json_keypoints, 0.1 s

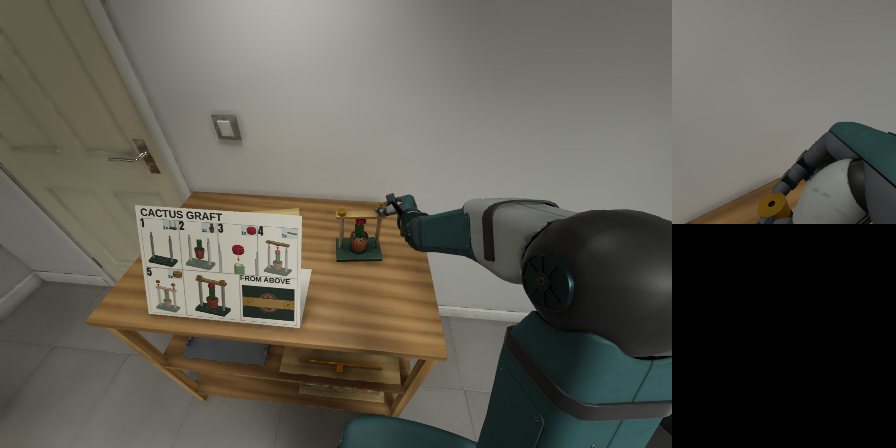R 627 205 190, 44 71 -55, 85 -52 1, 12, tips 16 27 124, 16 64 126, 6 44 66. Base. Head 14 43. Camera 21 194 674, 71 18 -68, 25 -97 0
{"arm": {"points": [573.7, 119.8, 255.8, 613.2, 213.6, 190.2, 640.2, 197.1, 190.4], "thumb": [15.5, 27.3, 124.0], "index": [15.7, 63.6, 125.6], "middle": [6.0, 44.4, 65.9]}, "base": [0.0, 0.0, 0.000], "head": [0.248, 0.752]}

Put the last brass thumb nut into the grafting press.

{"arm": {"points": [573.1, 119.3, 252.2, 617.4, 210.1, 186.7, 634.4, 199.7, 186.8], "thumb": [16.3, 31.8, 122.9], "index": [16.2, 59.0, 124.5], "middle": [5.9, 44.5, 66.2]}}
